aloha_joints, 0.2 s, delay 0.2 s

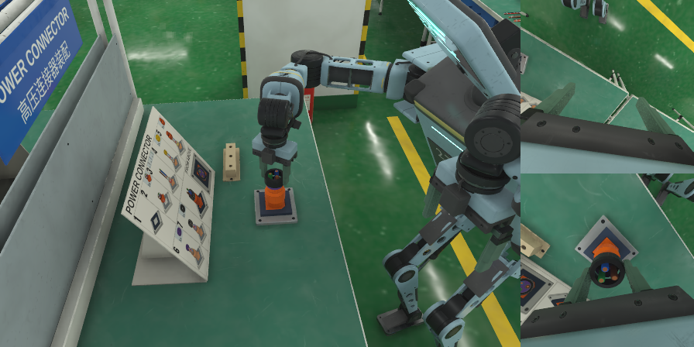R joints 118 48 -82 101 -90 96 -165, 524 -249 124, 0 0 -100, -61 79 0, 57. L joints 153 48 -84 100 -60 115 -120, 431 257 374, 0 0 -100, 0 100 0, 110. Torso joints 371. Base. Camera 866 545 898, -26 -70 -66, -92 38 -3
[2.667, 0.840, -1.458, 1.752, -1.051, 2.009, -2.088, 1.00, 2.054, 0.829, -1.434, 1.763, -1.571, 1.682, -2.871, 0.52, 0.371, 0.000, 0.000, 0.000]

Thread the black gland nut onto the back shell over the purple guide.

[2.667, 0.840, -1.458, 1.752, -1.051, 2.009, -2.088, 1.00, 2.026, 0.831, -1.443, 1.766, -1.595, 1.655, -2.925, 0.45, 0.371, 0.000, 0.000, 0.000]
